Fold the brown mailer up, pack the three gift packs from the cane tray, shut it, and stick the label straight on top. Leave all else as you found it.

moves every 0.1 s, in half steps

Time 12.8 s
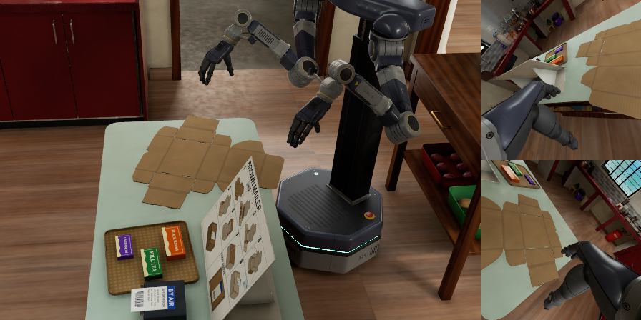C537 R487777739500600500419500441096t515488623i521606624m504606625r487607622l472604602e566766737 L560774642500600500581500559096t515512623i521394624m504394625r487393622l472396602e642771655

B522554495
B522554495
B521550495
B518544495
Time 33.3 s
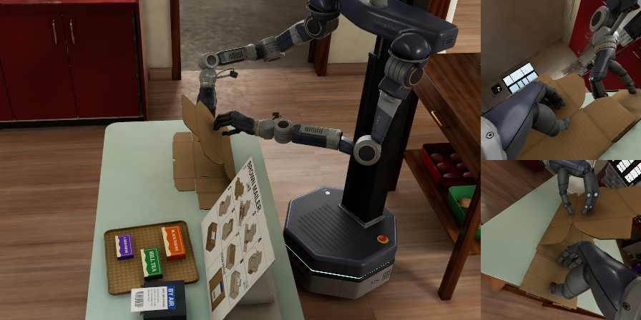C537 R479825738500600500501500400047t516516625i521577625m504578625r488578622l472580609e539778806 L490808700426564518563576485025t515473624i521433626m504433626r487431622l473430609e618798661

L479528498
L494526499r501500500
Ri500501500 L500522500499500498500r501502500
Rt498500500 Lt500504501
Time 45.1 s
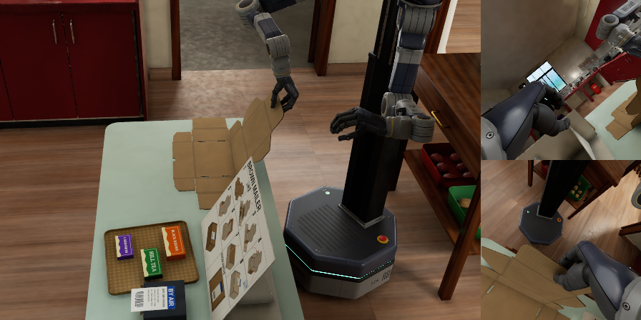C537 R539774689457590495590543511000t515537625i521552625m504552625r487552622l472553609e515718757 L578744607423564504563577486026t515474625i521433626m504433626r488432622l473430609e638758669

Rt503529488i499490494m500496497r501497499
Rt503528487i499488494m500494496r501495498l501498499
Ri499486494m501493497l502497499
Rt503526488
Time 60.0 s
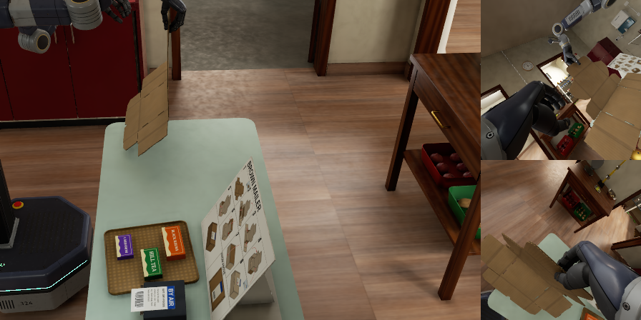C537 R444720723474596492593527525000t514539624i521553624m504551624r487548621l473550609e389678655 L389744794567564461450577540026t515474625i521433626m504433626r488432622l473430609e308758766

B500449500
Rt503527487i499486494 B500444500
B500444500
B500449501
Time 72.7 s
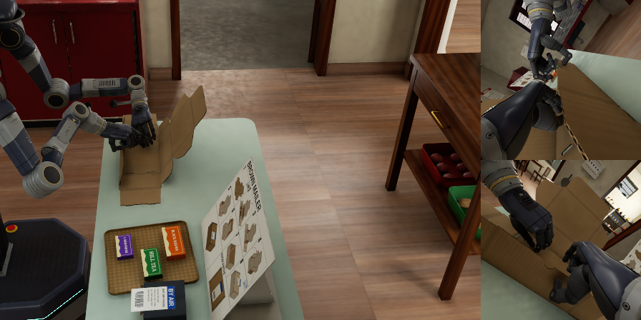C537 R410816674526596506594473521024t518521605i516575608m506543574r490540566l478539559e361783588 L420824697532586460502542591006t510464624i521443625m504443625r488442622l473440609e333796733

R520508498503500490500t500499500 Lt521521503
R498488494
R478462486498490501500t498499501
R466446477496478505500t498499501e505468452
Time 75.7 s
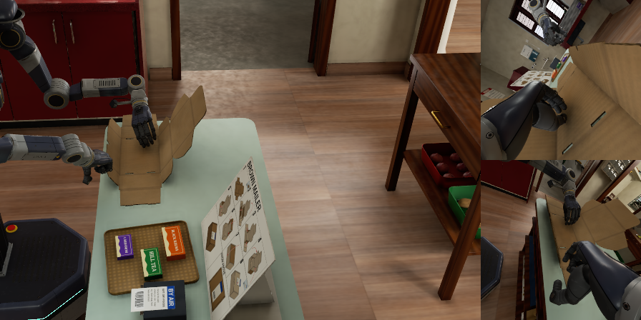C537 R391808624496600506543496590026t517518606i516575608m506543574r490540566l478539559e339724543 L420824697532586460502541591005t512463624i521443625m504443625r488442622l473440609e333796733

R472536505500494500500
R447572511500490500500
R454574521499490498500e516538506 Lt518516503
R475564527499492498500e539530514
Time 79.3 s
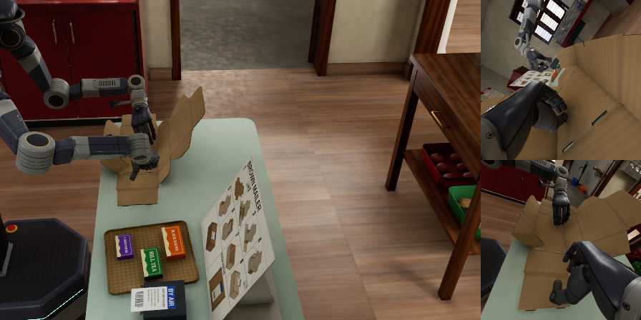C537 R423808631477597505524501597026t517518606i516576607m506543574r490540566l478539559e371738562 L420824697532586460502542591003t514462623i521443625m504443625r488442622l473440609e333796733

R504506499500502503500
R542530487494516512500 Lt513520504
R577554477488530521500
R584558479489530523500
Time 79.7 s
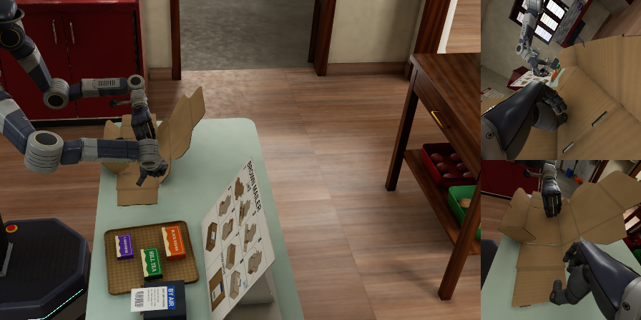C537 R432814628469595504535508593026t517518606i516576607m506543574r490540566l478539559e376741569 L419824697532586460502542591004t514462624i521443625m504443625r488442622l473440609e333796733

R574554486491526519500
R555546505492518513500
R537538528495510506500
R517528544497504502500e523512560 Lt512521503
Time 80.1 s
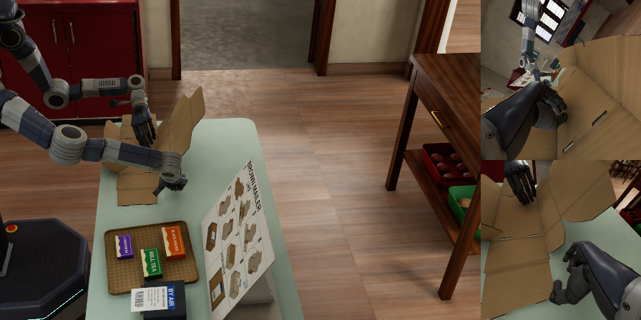C537 R444824630459591504547517587026t517518606i516576607m506543574r490540566l478539559e386748588 L420824697532586460502542591003t514461624i521443625m504443625r488442622l473440609e333796733

R500518552e514504534
R482510540500500500500
R461506525503498500500
R448502510504498499500 Lt511522504
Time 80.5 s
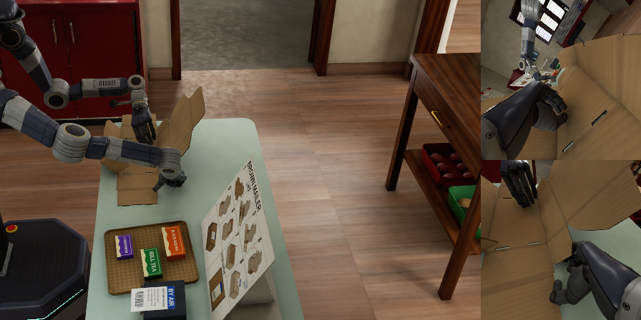C537 R441827638458591505546517587026t517518606i516576607m506543574r490540566l478539559e385749588 L420824697532586460502542591004t514462623i521443625m504443625r488442622l473440609e333796733

R440500502505498497500
R437502505505500487500e459492426
R441504513503502473500i500499500
R451504521500494463500
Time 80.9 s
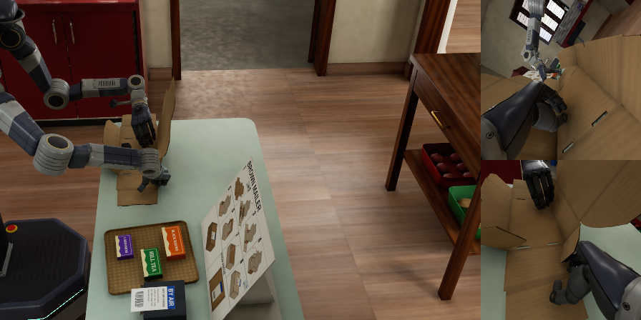C537 R428828639469595508548509587026t517518606i516576607m506543574r490540566l478539559e376747571 L419824697532586460502542591004t514462623i521443625m504443625r488442622l473440609e333796733

R463502524499484457500 Lt511521504
R471500535492484464500
R476498549484490474500i500500501e534442520
R484498560481502487500
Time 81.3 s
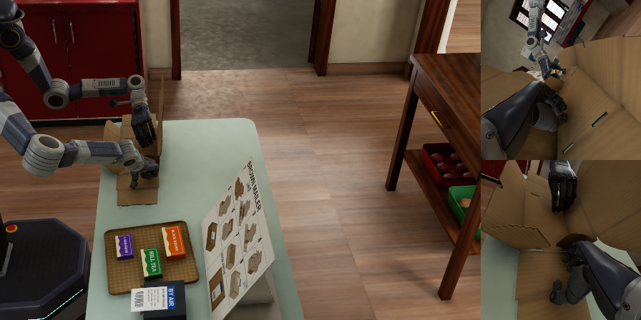C537 R422829646494600500541503591026t517518606i516574607m506543574r490540566l478539559e376740568 L419824696532586460502542591005t513463624i521443625m504443625r488442622l473440609e333796733

R495496565482518498500
R508496563485530503500e565422601
R522496555491534504500e542468579 Lt510521503
R528496539495528503500e519504540 Lt510521504
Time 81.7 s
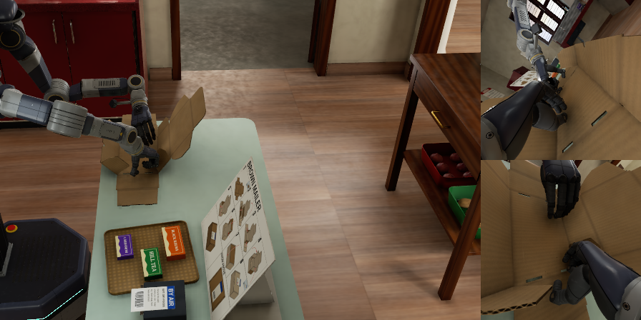C537 R424828659493599490557513581026t517518606i516574608m506543574r490540566l478539559e388726587 L419824697531586460502542591003t514461624i521443625m504443625r488442622l473440609e333796733

R525494521498518501500i500501499e510512520
R506484501500504500500e497502495 Lt510522504
R487470485502490499500e488488469 Le500500500
R473450465503476498500i500501500
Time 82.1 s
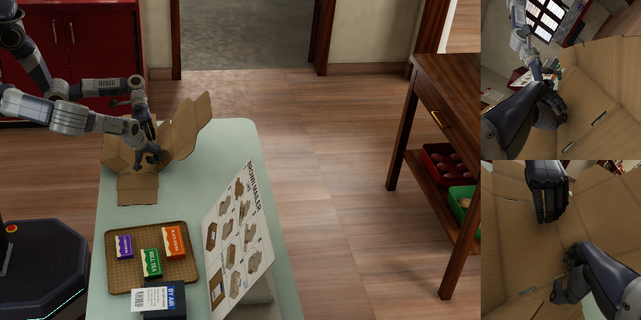C537 R425824660492599490560513579026t517518606i516575607m506543574r490540566l478539559e388725586 L419824697531586460502542591004t513462624i521443625m504443625r488442622l473440609e333796733

R464432450507466495500
R471432435511460495500e428528392
R485442427516456496500e410574392
R495456417521454495500e404604414 Lt510523503
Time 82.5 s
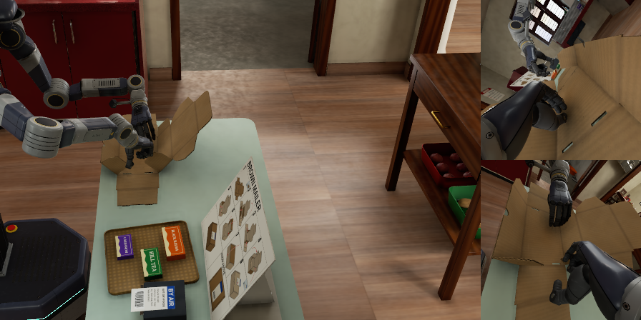C537 R420810647499600496535504593026t517518606i516576607m506543574r490540566l478539559e373731564 L419824697532586460502542591004t513462624i521443625m504443625r488442622l473440609e333796733

R502476407525452494500
R507506407526458496500
R512542417522472496500 Lt510522504
R519572427516484498500e482562513
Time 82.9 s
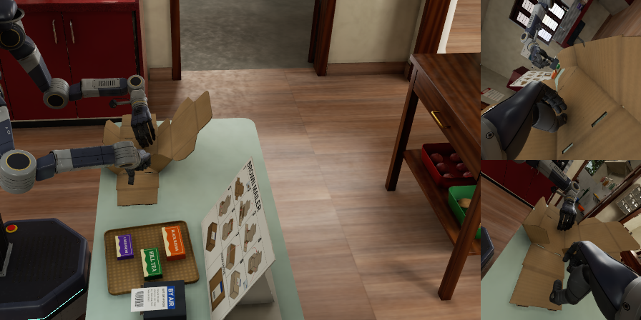C537 R422811628502599515507485599026t517518606i516576607m506543574r490540566l478539559e358751556 L419824696531586460502542591005t513463623i521443625m504443625r488442622l473440609e333796733

R522590435510494500500e499554523
R519578452507498500500e505542524
R508540477503500500500
Lt510521504
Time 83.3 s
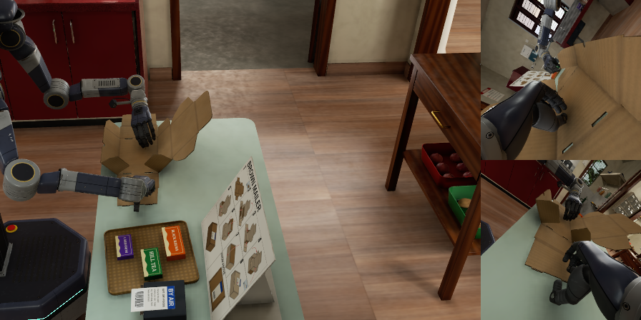C537 R426826617501598521504479598026t517518606i516576607m506543574r490540566l478539559e358760560 L419824696531586460502542591004t513463623i521443625m504443625r488442622l473440609e333796733

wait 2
Lt510521504
hold
R501500502
Lt510521504
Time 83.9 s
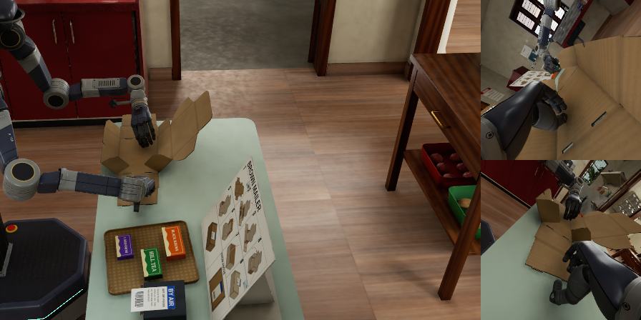C537 R426826617501598521504479598026t517518606i516576607m506543574r490540566l478539559e358760560 L419824696531586460502542591004t513462624i521443625m504443625r488442622l473440609e333796733

R501500502
hold
hold
R496512505
R494522509
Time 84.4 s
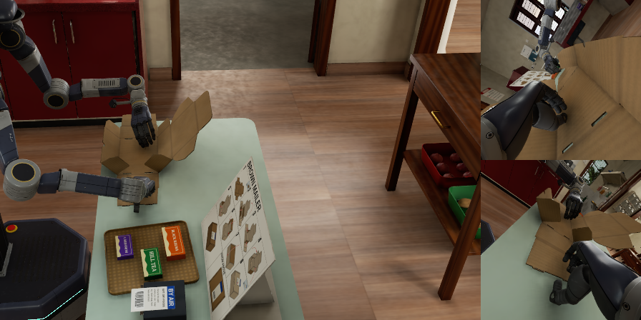C537 R425828618501598521504479598026t517518606i516576607m506543574r490540566l478539559e358760560 L419824697531586460502542591004t513462624i521443625m504443625r488442622l473440609e333796733

R495520511
R497514512
R496508515
R497506520
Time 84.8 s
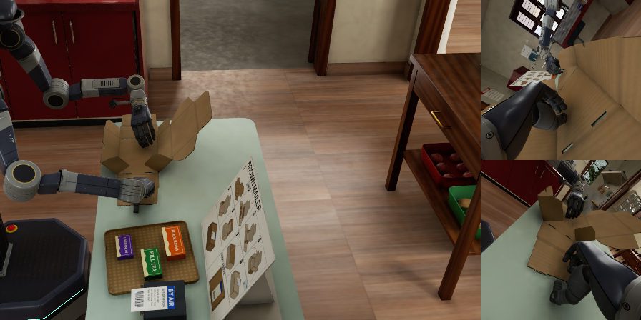C537 R425829620501598520504480598026t516519606i516576607m506543574r490540566l478539559e358762561 L419824696531586460502542591004t513462624i521443625m504443625r488442622l473440609e333796733

R497504520
R496500518
R496488515
R497474517503500500500t501501500e500488493
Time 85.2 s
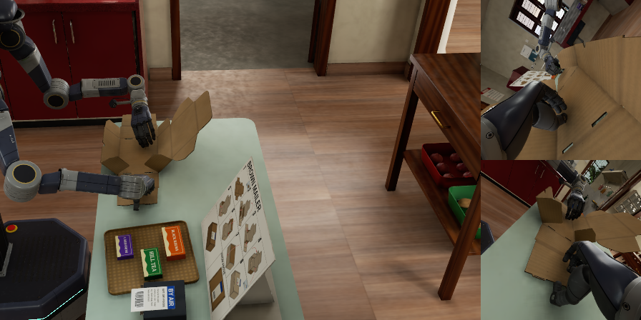C537 R424828622501598520504480598028t516516607i516576607m506543574r490540566l478539559e358762561 L419824696531586460502542591004t513462624i521443625m504443625r488442622l473440609e333796733

R496454522504500499500e499480488
R495438528506500501500t501503499e498478487
R492428537508500501500t501504498e501476487 Lt509521503
R493426545507500500500t501504498
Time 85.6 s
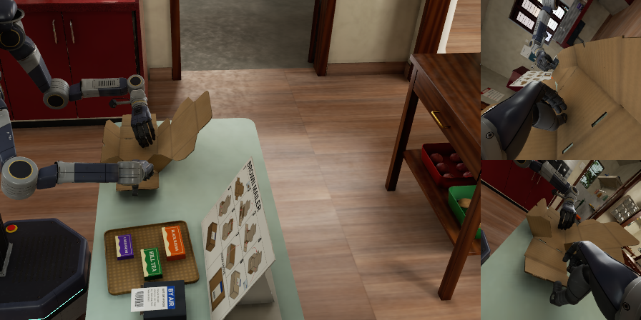C537 R423814628501597524504476597026t516518606i516576607m506543574r490540566l478539559e358756558 L419824696531586460502542591004t513462624i521443625m504443625r488442622l473440609e333796733

R493428552507500500500t501504498
R494434556507500500500t500501500
R492446565507500500500t500499501e518482504
R491454570506500501500e524482510
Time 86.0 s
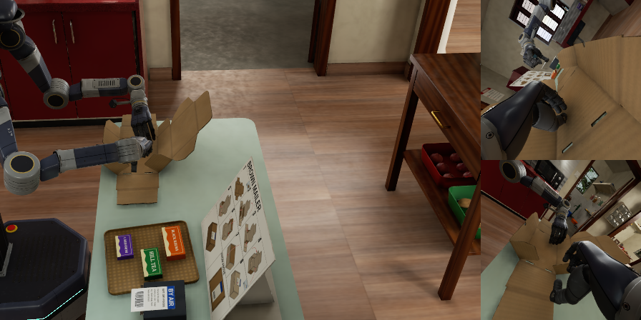C537 R422800641502596529504471596025t517519606i516576607m506543574r490540566l478539559e360752558 L419824696531586460502542591004t513462623i521443625m504443625r488442622l473440609e333796733

R490464576506500501500t500499500e525488514 Lt510522504
R490470576e526490516
R491478556e521490512
R494482526502500499500
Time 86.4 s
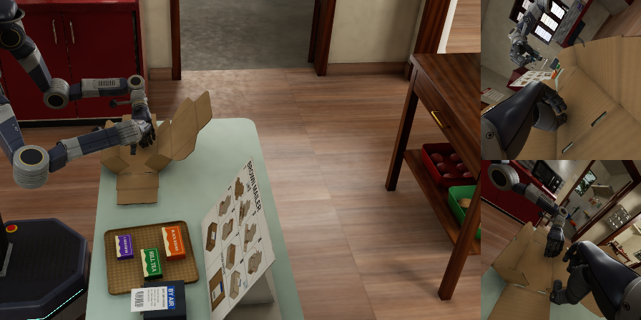C537 R420794655501595530504470595026t517519606i516576607m506543574r490540566l478539559e366749561 L419824697531586460502542591004t513462623i521443625m504443625r488442622l473440609e333796733

R500480476
R504476430504502499500e465498471
R506486402509504499500e446510465
R510502390514506500500e437528471
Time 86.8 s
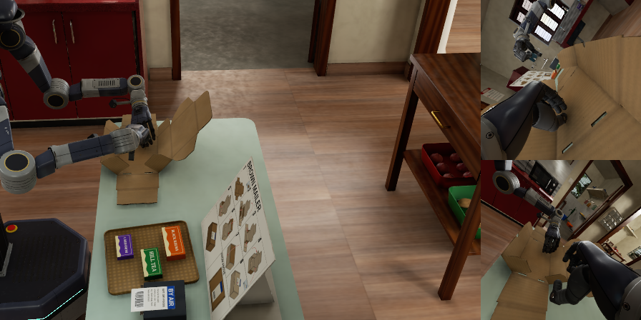C537 R421791639503594535506465593026t517519606i516576607m506543574r490540566l478539559e359750556 L419824696531586460502542591004t513462623i521443625m504443625r488442622l473440609e333796733

R512518386522510499500e436544482
R510530387528512497500e438554493 Lt510522504
R507542394529514496500e449558505
R506552402531514495500e463558517
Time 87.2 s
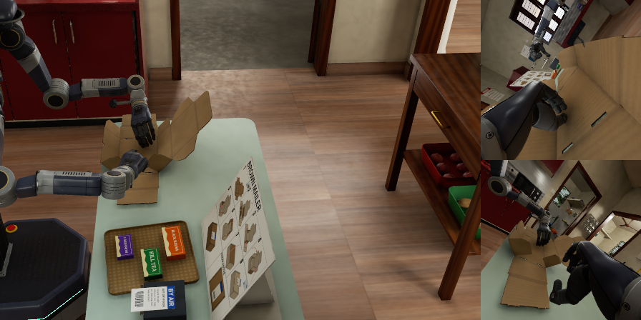C537 R423798614510584554514445582026t517519606i516576607m506543574r490540566l478539559e345761554 L419824696531586460502542591004t513462624i521443625m504443625r488442622l473440609e333796733

R497572421537514493500e473564531
R491586443539514492500e485564540
R493558473524510495500
R498520497
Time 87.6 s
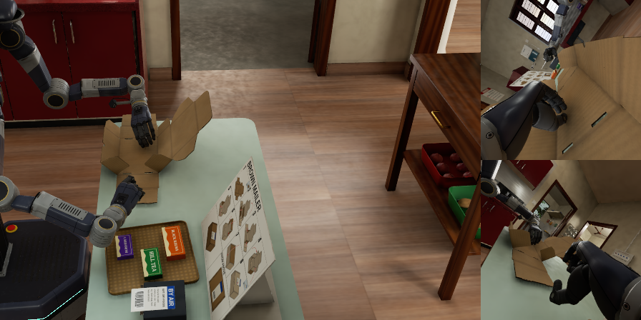C537 R423810604519569570517427566026t517519606i516576607m506543574r490540566l478539559e341773561 L419824696531586460502542591004t513463624i521443625m504443625r488442622l473440609e333796733

hold
hold
hold
hold
